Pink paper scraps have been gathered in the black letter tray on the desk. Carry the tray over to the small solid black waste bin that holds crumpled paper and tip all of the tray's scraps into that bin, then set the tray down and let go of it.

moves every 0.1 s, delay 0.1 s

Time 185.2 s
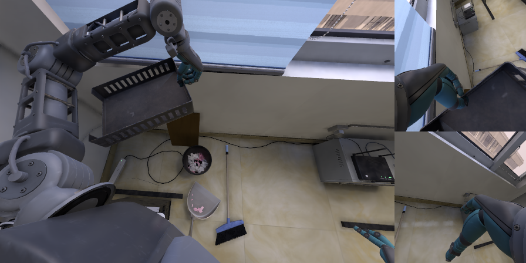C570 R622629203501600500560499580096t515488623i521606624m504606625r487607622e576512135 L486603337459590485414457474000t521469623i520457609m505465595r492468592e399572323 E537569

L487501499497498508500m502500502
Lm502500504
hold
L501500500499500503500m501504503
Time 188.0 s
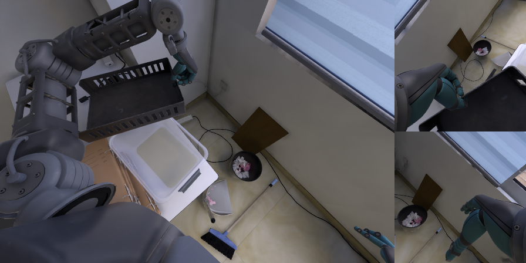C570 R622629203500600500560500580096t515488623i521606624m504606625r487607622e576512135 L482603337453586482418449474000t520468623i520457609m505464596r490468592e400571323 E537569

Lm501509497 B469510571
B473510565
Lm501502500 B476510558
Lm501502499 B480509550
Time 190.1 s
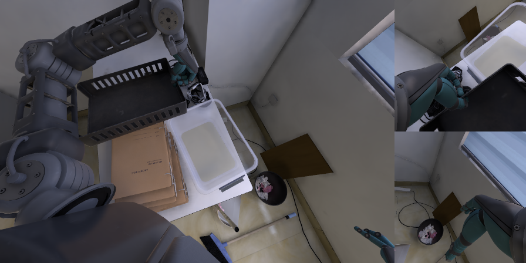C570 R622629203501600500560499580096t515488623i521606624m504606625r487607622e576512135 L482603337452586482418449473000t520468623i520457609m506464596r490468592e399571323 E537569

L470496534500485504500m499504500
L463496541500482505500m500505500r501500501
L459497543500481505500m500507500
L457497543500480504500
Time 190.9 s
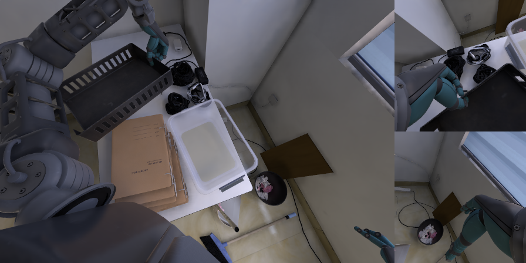C570 R622629203501600500560499580096t515488623i521606624m504606625r487607622e576512135 L453601367461584462444446438000t521468623i520457610m505465596r491468592e388570317 E537569

L453500539500481504500m501504500
L452501537501480504500e495496498
L452503536500480503500m500506500
L451503535500480503500
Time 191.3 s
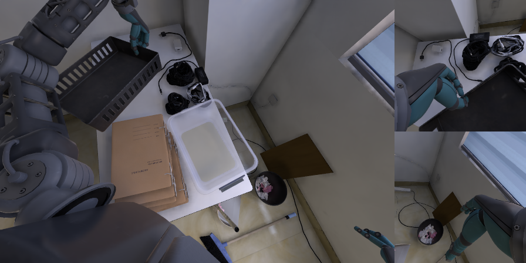C570 R622629203501600500560499580096t515488623i521606624m504606625r487607622e576512135 L434602382470583454465445424000t520468623i520457610m506465596r491468592e386568316 E537569

L451506533500480503500
L450507531501480503500m499501500
L450510529500480502500
L449512528500480502500m498502499
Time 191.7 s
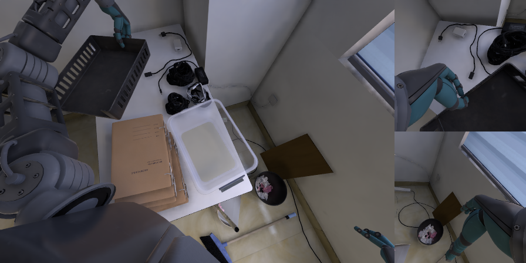C570 R622629203501600500560499580096t515488623i521606624m504606625r487607622e576512135 L414604394482584448490446417000t520468623i520457610m506464596r491468592e388569317 E537569

L450517525500480502500m498504499
L450522522500481502500m499505499
L452529516500482501500m500507499r499501501
L457537511500483501500
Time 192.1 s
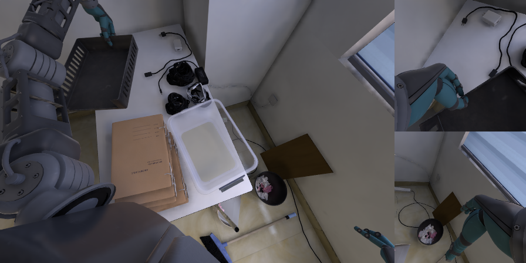C570 R622629203501600500560499580096t515488623i521606624m504606625r487607622e576512135 L394612404496584446514447416000t520468623i520457609m504464596r491468592e394569321 E537569

L465545504499487501500
L475551496499491500500
L486554490500496500500
L494555486501499501500e473516484
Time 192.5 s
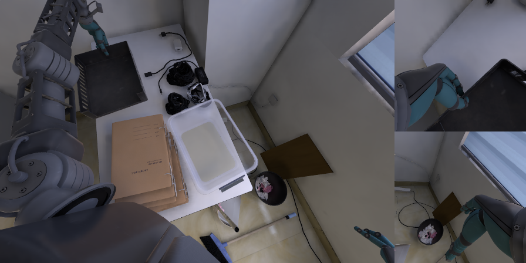C570 R622629203501600500560499580096t515488623i521606624m504606625r487607622e576512135 L381631404505584447528447420000t521468623i520457610m505466596r490469593e394576320 E537569

L500550487501501500500
L502540490501501500500
L503529495
L502519497500501499500
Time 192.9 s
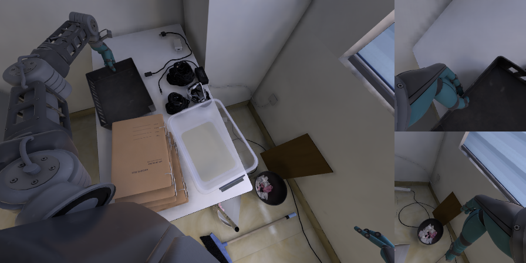C570 R622629203501600500560499580096t515488623i521606624m504606625r487607622e576512135 L380650400503586449529451418000t522468623i520457610m505466596r490469593e387579315 E537569

L501510499500500499500
L500503500
hold
hold
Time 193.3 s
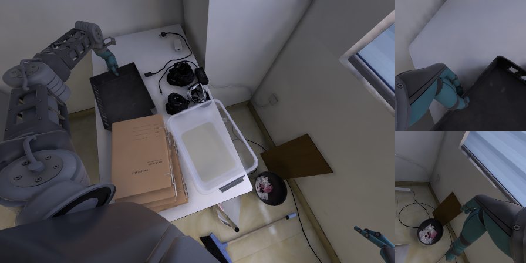C570 R622629203501600500560499580096t515488623i521606624m504606625r487607622e576512135 L380653400503587450529452417000t522469623i520457609m505467596r490469593e387580315 E537569

Lt499491498i500501500m501499500
Lt497516505m502497501
Lt497514505m502496501
Lt497513503m501498501
L501502498t500513499m499501500
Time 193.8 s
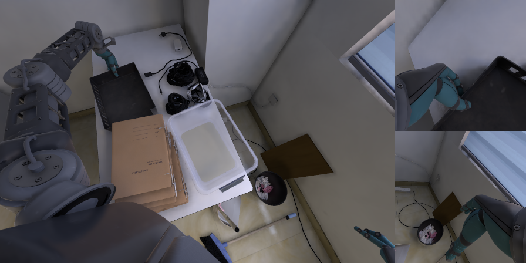C570 R622629203501600500560499580096t515488623i521606624m504606625r487607622e576512135 L380653400504587450529451418008t519484628i521458609m507463596r490469593e387580315 E537569

Lt504511498
Lt506505498m499502499
L500501500500500498500t501494500i500499500
Lt498490501
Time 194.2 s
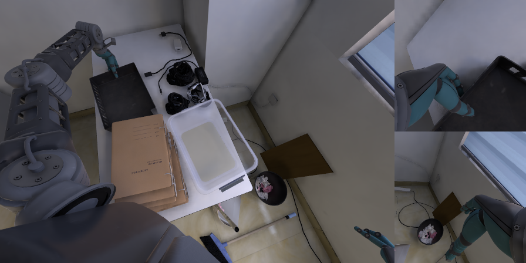C570 R622629203501600500560499580096t515488623i521606624m504606625r487607622e576512135 L381654399504586449528451418016t523494626i520458609m506465596r490469593e387580315 E537569

L500500500t493499501
Lt492509499
Lt493512498
Lt494511498
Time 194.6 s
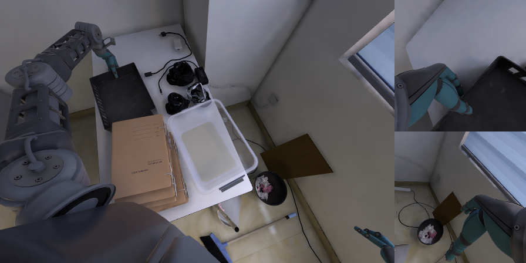C570 R622629203501600500560499580096t515488623i521606624m504606625r487607622e576512135 L381654399505586450528450418016t516493627i520457609m506466596r490469593e387580315 E537569

L499494501t500507498i501451516m499466525r497465526
L498484502t502514498i501437515m499436531r497428530
L497472504501500501500m499442523r498439523
L497461506r500465504
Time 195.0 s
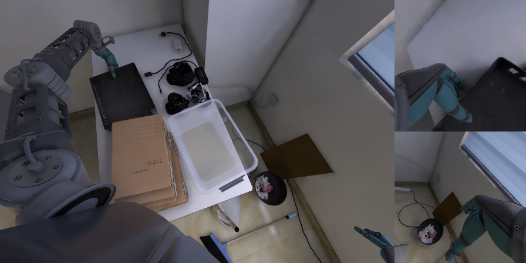C570 R622629203501600500560499580096t515488623i521606624m504606625r487607622e576512135 L380650400505586450528450418079t514507624i522405627m504421626r487419624e386579315 E537569

L497453504m500482498r500485497
L499449501
L501449496m500493499
L505454489
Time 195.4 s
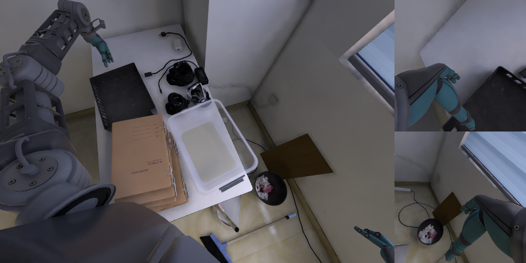C570 R622629203501600500560499580096t515488623i521606624m504606625r487607622e576512135 L379631401504587450528451417096t515512623i522394624m504394625r487395622e384573314 E537569

L507462485
L508471485
L506481489
hold
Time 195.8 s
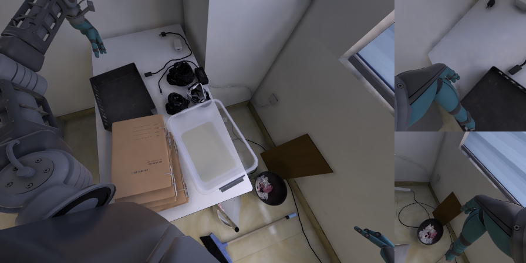C570 R622629203501600500560499580096t515488623i521606624m504606625r487607622e576512135 L382617396504587451528451417096t515512623i522394624m504394625r487394621e378569309 E537569

L501498498
hold
hold
hold
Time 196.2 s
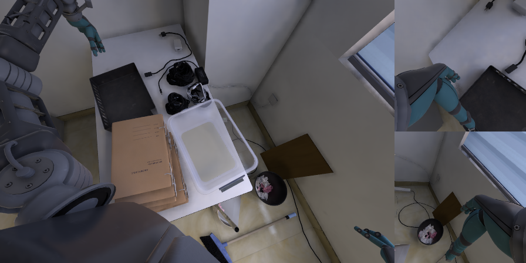C570 R622629203501600500560499580096t515488623i521606624m504606625r487607622e576512135 L383615395504587450528451417096t515512623i522394624m504394625r487394621e377569309 E537569

hold
hold
hold
hold
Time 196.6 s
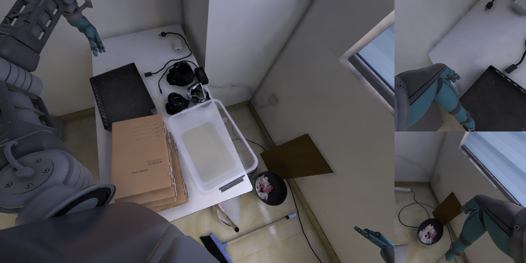C570 R622629203501600500560499580096t515488623i521606624m504606625r487607622e576512135 L383615395504587450528451417096t515512623i522394624m504394625r487394621e378569309 E537569

hold
hold
hold
hold
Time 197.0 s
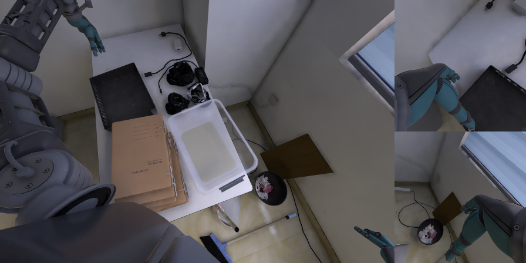C570 R622629203501600500560499580096t515488623i521606624m504606625r487607622e576512135 L383615395504587450528451417096t515512623i522394624m504394625r487394621e378569309 E537569

done
